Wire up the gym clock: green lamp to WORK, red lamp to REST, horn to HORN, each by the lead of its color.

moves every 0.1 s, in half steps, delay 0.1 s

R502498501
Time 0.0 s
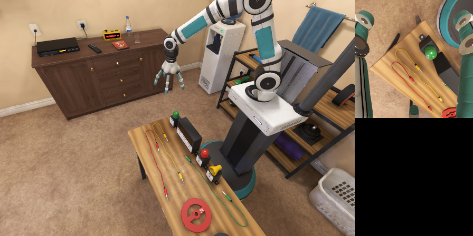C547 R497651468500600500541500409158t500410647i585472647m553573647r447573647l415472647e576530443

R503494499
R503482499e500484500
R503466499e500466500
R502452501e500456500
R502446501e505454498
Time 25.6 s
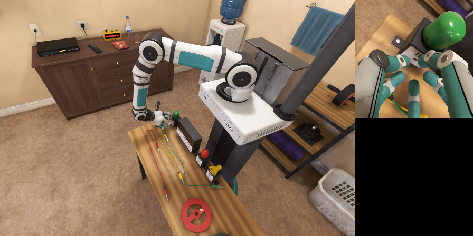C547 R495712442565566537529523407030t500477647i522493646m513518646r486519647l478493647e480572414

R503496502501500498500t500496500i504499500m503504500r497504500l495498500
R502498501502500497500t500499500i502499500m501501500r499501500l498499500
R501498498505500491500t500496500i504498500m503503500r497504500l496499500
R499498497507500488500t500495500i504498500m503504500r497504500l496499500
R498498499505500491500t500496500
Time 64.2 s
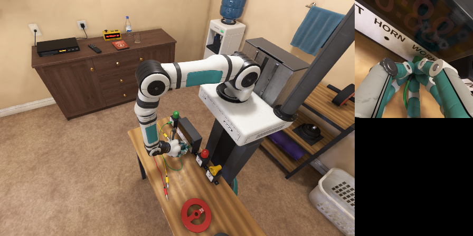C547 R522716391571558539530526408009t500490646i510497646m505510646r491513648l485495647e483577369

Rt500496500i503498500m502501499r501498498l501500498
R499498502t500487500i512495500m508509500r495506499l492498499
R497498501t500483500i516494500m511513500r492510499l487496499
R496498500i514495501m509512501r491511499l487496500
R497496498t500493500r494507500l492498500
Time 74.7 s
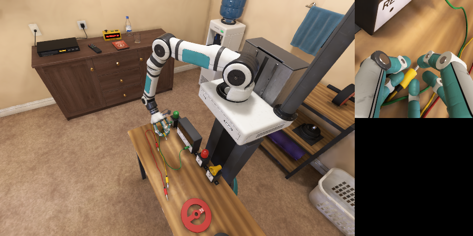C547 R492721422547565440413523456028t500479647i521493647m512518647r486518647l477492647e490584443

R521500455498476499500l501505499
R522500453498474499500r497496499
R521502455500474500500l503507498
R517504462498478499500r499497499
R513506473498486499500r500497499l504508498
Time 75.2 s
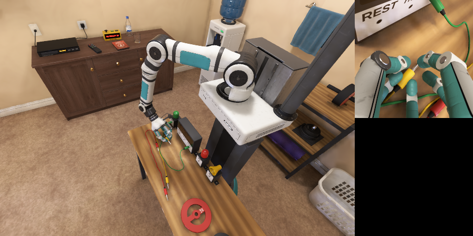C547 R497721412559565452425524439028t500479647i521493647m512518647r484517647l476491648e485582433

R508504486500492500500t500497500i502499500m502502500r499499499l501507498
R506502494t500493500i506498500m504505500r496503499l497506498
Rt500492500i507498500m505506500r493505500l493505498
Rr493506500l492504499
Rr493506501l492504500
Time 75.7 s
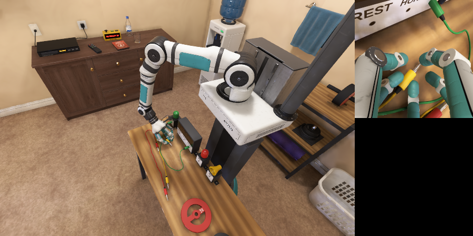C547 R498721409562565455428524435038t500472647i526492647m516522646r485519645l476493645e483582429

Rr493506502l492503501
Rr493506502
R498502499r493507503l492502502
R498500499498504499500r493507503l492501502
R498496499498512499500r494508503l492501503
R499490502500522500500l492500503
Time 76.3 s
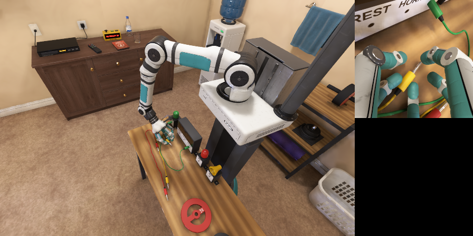C547 R498721409561564454427524436043t500470647i528491647m517524647r482522645l473493645e483582429

R499486502500530500500
R499482502500532500500r499502501l498498501
R502484501500528500500r503497500l504498500
R502488501499522502500r505496499l506498499
Rr504496499
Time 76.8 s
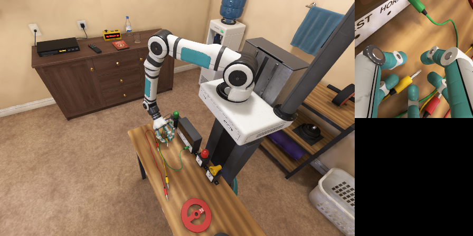C547 R497717409548564441413524456047t500470647i528491647m517524647r479528648l467492648e487577437

R503498499500502500500
hold
hold
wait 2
R502500497
hold
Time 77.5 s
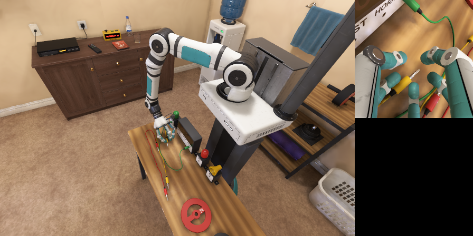C547 R497717409545564438411524460044t500470647i528491647m517524647r482524647l472491647e488577438

hold
R503498499
hold
R502498501500502500500t500501500
R501498503500510500500
R499498506500520500500
R497500510500530500500
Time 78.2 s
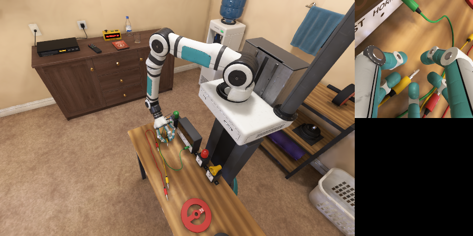C547 R497717409543564437410524463043t500471647i528491647m517524647r482524647l472491647e488577439

R497502510500534500500
R498502508500534500500
R499504506500534500500
R499510506502528501500
R501516503499520502500
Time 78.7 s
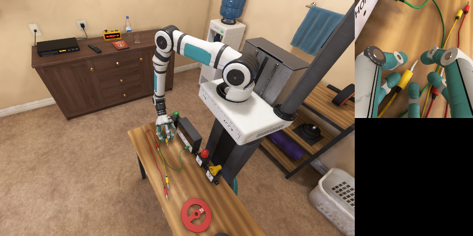C547 R495718411523564427403524492043t500471647i528491647m517524647r482524647l472491647e493577448

R500516500499512502500
R500512500t500501500i498500500m499499500r501499500l502500500
R500506500t500505500i495501500m497496500r503496500l505501500
R501506498t500505500i495502500r502496500l504502500
R502506497t500505500i495502500m497496500r502495500l504503500
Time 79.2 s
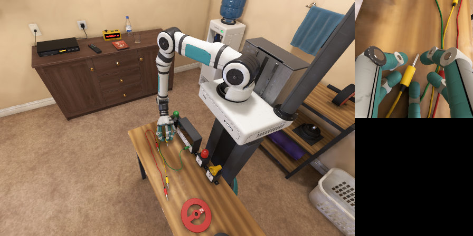C547 R495721411514564425403524502039t500473647i526491647m517523647r485522647l475490647e495580451

Rt500501499i498501499m499499499r500498499l501502499
Rt500505498i493502497m496495497r502495498l505503498
R504502498i493502497m496495497r502495498l505503498
hold
R501500498
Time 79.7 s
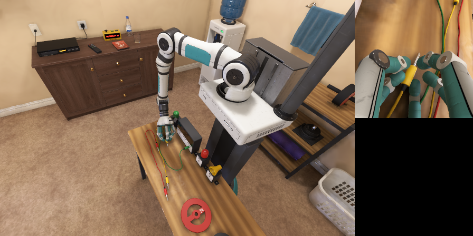C547 R495722411514565425403524502025t500480645i518494645m512517644r489518645l481492645e495580451

Rt500501500r500496499
Rm499499500
Rt500501500
R503496499500498500500t500497502i505498503m502503503r497500502l497502502
R503492499500494500500r496500502l496503502
R502486497500486500500i504499502r496500501
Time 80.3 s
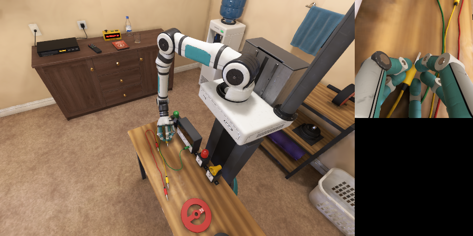C547 R495722411515564425403524501022t500481645i516495645m511515644r490518646l481491646e495580451

R502482497500480500500r497499500
R503478495500472500500
R504476493500466500500r499498500l500502500
R505476491500464500500r500497499l501503499
R506478490500466500500
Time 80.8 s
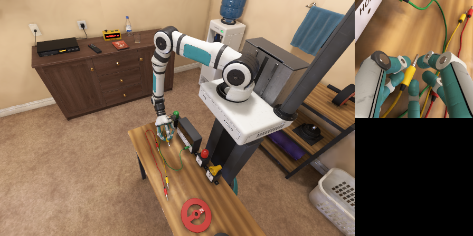C547 R496717410531564430405524480029t500479647i520494647m512517647r486519648l478493648e491577445

R507480488500466500500r501496499
R510484487500464500500r501496499l502503499
R507486488500464500500r501496498
R507488488500464500500r501496498l503503499
R508490486500464500500r501496498l503503498
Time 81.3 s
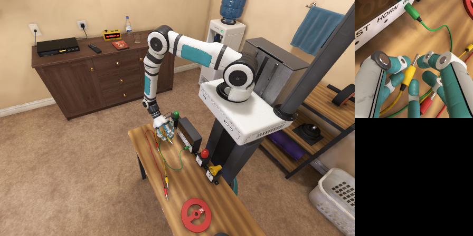C547 R498713408552564444417523450028t500479647i520494647m512517647r486519647l478493647e486573434

R508490486500464500500
R510492487500464500500
R510494487500464500500r501496499
R510496487500464500500
R510498487500466500500r501495499l502504499
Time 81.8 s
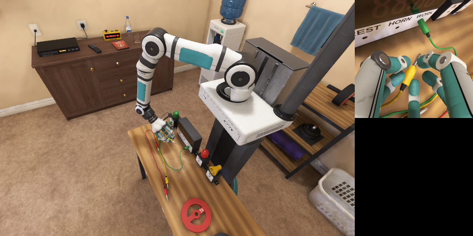C547 R500711405568564465438523425027t500479647i520494647m512517647r487518647l479493647e481571421

R512498486500466500500
R511500488500464500500r500495498
R511500488500464500500
R513502489500464500500
R512502491500464500500l502505498
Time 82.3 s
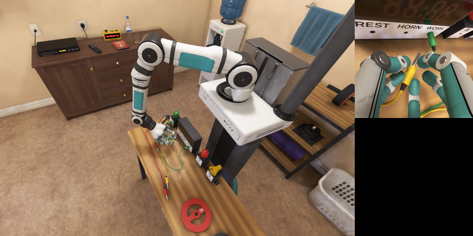C547 R503711402576564489467523409027t500479647i520494647m512517647r488517647l479492647e479571407

R512504491500464500500
R514504492502466501500
R515506495502466501500
R514506496500464500500r499496499
R515506497500464500500l502506499
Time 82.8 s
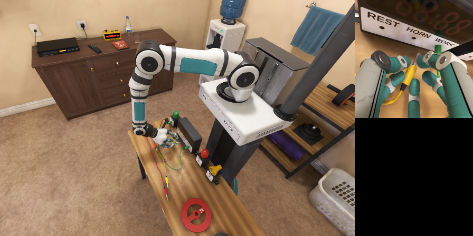C547 R506712401575564515499524403027t500479647i520494647m512517647r488518647l480493646e478572393

R515506497499468502500
R514506499500472500500r499495498
R511506501500478500500
R508504502500484500500
R505500503
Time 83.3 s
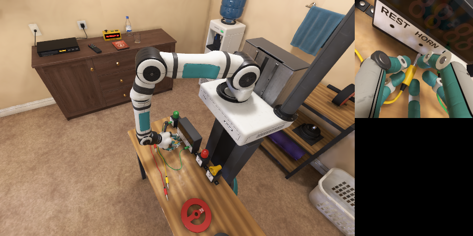C547 R509714401568564535526524406027t500479647i520494647m512517647r488518647l479493647e480573381

hold
hold
hold
Rr499494499
Rl503506498
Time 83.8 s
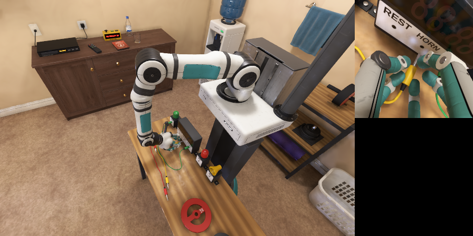C547 R510714401567564538529524407027t500479647i520494647m512517647r488518646l479493647e480573380

R501500503
hold
hold
R503498502501496498500r499493498
R507496504503496495500
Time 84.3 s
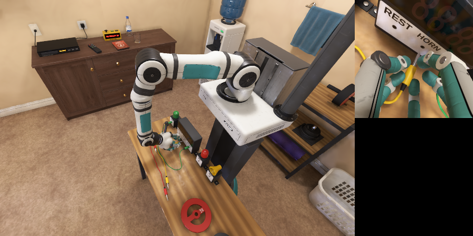C547 R510715401567564538529524407027t500479647i520494647m512517647r487518647l479493647e480573380

R509494505504496493500
R509494508504496493500r499493497l503506497
R510498506
R512500507
R510498506
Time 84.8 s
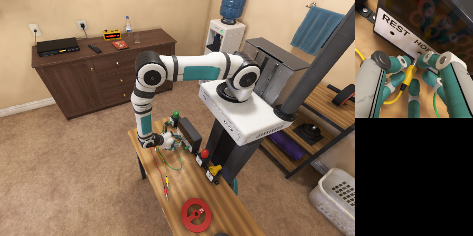C547 R512714403569560542533525409027t500479647i520494647m512517647r487518646l479493646e480575379

R510496506l503506498
R509498505
R509500505r499493498
R507498504
R506496506t500498500i502499500m501501500r498494498l502506498
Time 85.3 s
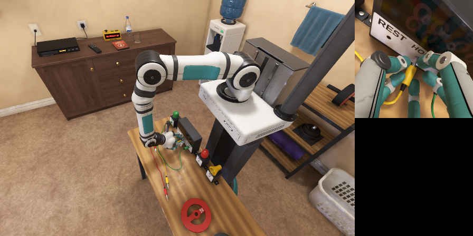C547 R514714404569560542533525409027t500479647i520494647m512517647r487518646l479493646e480575380

R504496505m502502500r497495498l501506498
R507496504m501501500r498494498
R507496504t500497499i503499500m502503500r497497498l499505498
R507496504t500498500i501500500m501501500r498496499
R505498503502500497500t500496500i504499500m503504500r497499499l497503499
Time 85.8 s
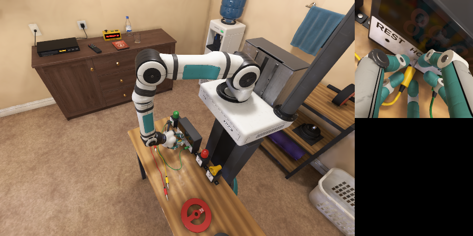C547 R515713405568560542533525409033t500476646i523492646m514520646r484519646l476494646e480574380

R503498502t500498500i502499500m501502500l499503499
R503498502502498497500t500495500i505498500m503504500r497502499l496501499
Rt500496500i505499500m503503500r497503499l496500499
R502498501501500498500i504499500m502503500r498503499
Rr498503500l497499500
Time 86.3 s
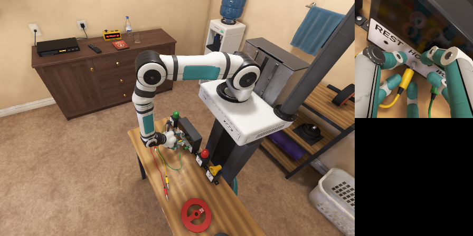C547 R516712405570558543535525410043t500470647i528491646m518524646r481522645l471494645e480575380

Rr501503501l499498501
Rl500497501
R498500499r502501501l501498501
R490506494500502500500
R478510490500506500500t500502500i498500500m499499500
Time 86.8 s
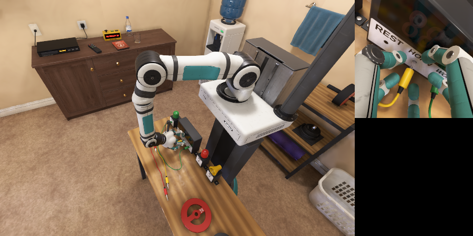C547 R515712404570557543534526410046t500469647i530491647m518525647r481525646l470491646e480575380

R473512487499506502500t500505500i495501500m497496500r502497500l503501500
R475512488499506502500t500508500i492502500m495493500r504494500l506502500
R486508492t500510500i490503500m494491500r506492500l509503500
R497504498t500511500i489504500m493490500r507491500l510503500
Rt500511500i489504500m493491500r507490500l511503500
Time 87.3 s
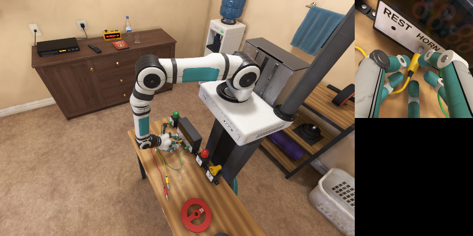C547 R510715401572558539530525408028t500479647i521493647m513518647r486519647l477493646e479578380

R502500501t500505500i495502500m497495500r503496500l510503500
R502500501t500504500i495502500m497496500r503495500l505502500
R503502502t500502499i497501498m498497498r502497498l502501498
Rt500507497i491503495m494492495r506491495l507503495
Rt500501500i499500500m500499500r502496499l503502500
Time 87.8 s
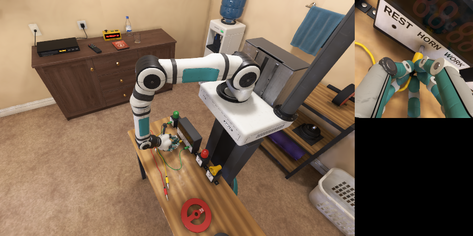C547 R510716401572558539530525408010t500488646i512496646m507510646r491512647l486495646e479579380

R505500503i499500500m501500500r501498499l500501500
R507500504t500504498i494502497m497495497r504494496l506503497
R507502504t500508495i488504493m493490493r507489493l511505493
R507504504t500506496i491503495m495493495r505491495l508504495
R510502506t500505497i493502496m496494496r504492496l507503496
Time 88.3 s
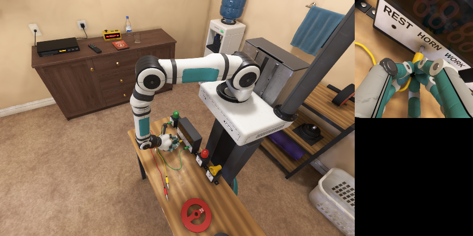C547 R510717401571558539530525408007t500490646i510497646m506508645r493511646l488495646e479579380

R514498508
R517498510t500506497i492503495m495493496r506491495l509504495
R516498509i491503495m495492495
R517498510
R521498512i492503495
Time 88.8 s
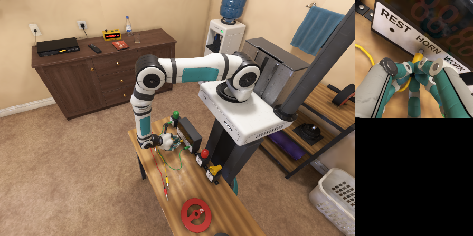C547 R512716403571558539530525408007t500490646i510497645m505508645r493511646l488495646e479579380

R525498512i493502496m496493496r505492495l508504495
R529498514l508504496
R524498514m497494496l507504496
R523498513t500505498i494502497m497494497
R527498513r505492495l507503496
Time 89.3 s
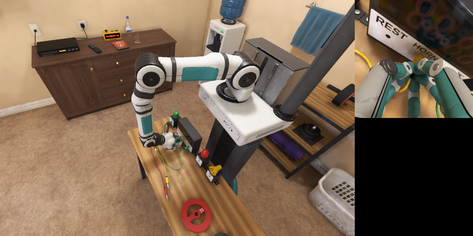C547 R515716404571559539530525408007t500490646i510497645m504509645r492512647l487495646e479578381

R529498514
R526500515t500504498m500494498r505492496l507504496
Rt500503498i495500497m500495498r505493496l507503497
Rt500502499i496500498l506503498
Rm500495499r505494497
Ri495500497m500495498r506493496l507503496
R516500509
R507498504i495500498r505493496l507503497
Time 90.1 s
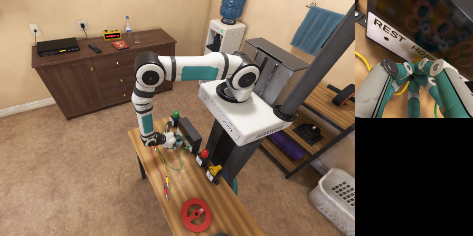C547 R515716405570559539530525408008t500491646i510498646m503509645r491513647l486495646e479576382

R502498501
R497500498l507503497
R496500500t500497500i500499499m502500500r502497498l502501498
Rt500488500i510496500m508508501r496505499l493499499
R496498500t500482500i516494500m512514501r492510499l487497500
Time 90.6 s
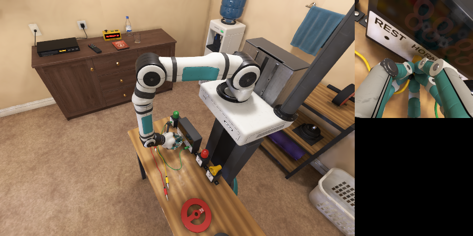C547 R515715404572558539530525408008t500489646i511497646m505509645r492513647l486494647e479578382

Rt500485501i515495501r491510500l486497501
R497496498r494507501l488497501
R497492498m503504501l491498501
R493488496t500499500l493499500
R491484495l496499500
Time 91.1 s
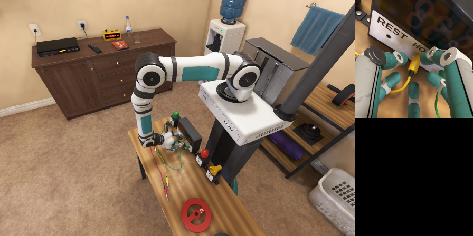C547 R513715404571558539530525408041t500471647i527491647m516522646r483523647l472491646e479577381

R492484493500506500500l500500501
R495486493500514500500l503501500
R494486490500522500500l504501500
R493484484499528502500
R492482477499532502500
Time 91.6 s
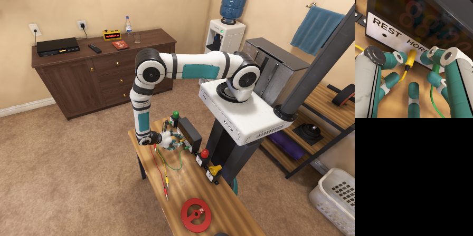C547 R511711401575558532521526406042t500471647i528491647m517523647r483523647l470491647e479574383

R491482472499536502500
R489484466499538502500
R490486465499538502500
R490490460499538502500
R491492458499536502500
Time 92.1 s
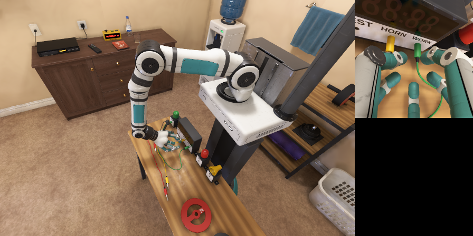C547 R509707392580559506489525404042t500471647i528491647m517523647r483523647l472491647e479570390

R491494458499536502500
R492494457499538502500
R491496456499538502500
R491498456499538502500
R492500454499538502500
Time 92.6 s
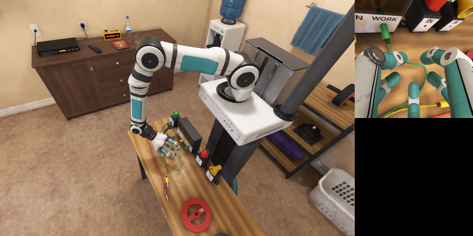C547 R506705379577561479456525414042t500471647i528491647m517523647r483523647l472491647e479568393

R492502454499538502500
R492504454502538501500
R493506455502538501500
R493506455499538502500
R492506457499538502500
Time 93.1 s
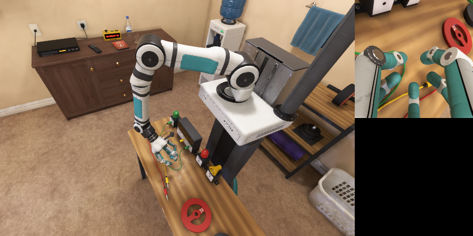C547 R503707365564562454428525435042t500471647i528491647m517523647r483523647l472491647e479567395

R494508458501536503500
R495510460501536503500
R494510462501538503500
R495512465502538501500
R495514468500538500500
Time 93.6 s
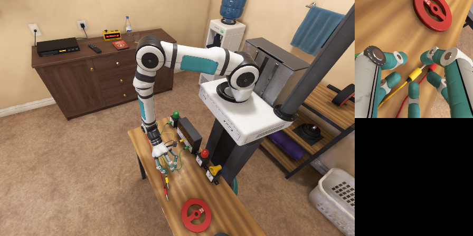C547 R500709353543563436410524464042t500471647i528491647m517523647r483523647l472491647e479568394

R496514470499538502500
R497512477501534503500
R498512483502528501500
R500510488500522500500
R500506496500516500500
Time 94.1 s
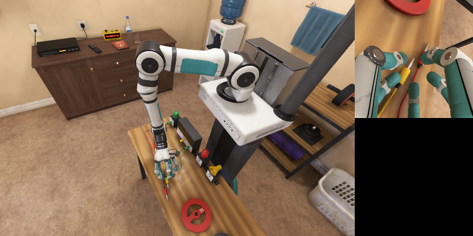C547 R498713345520564426403524494042t500471647i528491647m517523647r483523647l472491647e479572391

R500502500
hold
hold
hold
R504506498
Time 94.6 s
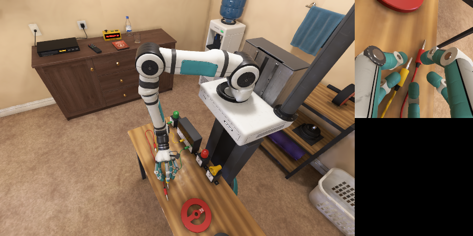C547 R497715344515564425403524501042t500471647i528491647m517523647r483523647l472491647e478573391

R505514496
R505518496
R501518498
R500514500
R502510501
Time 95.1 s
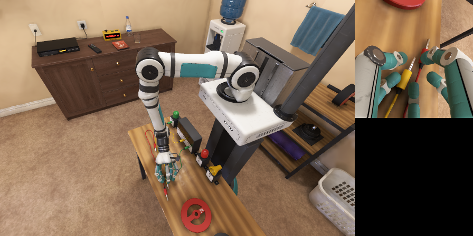C547 R498719343515564425403524501042t500471647i528491647m517523647r483523647l472491647e478577390

R503504502
R505500503
R508498502
R510498503
R510498503
